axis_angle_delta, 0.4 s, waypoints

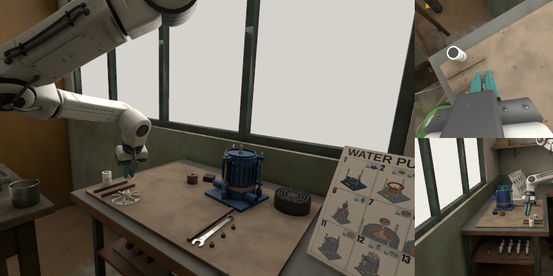R 355 381 72, 2 48 -88, 100 -3 0, 11. Base. Camera 114 -444 378, 57 80 -20, 82 -58 4

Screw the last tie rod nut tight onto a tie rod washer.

position: 11.3 -6.3 7.0; rotation: 0.25 0.92 0.31 0.1; gripper: 0.0
base: 0.0 0.0 0.0
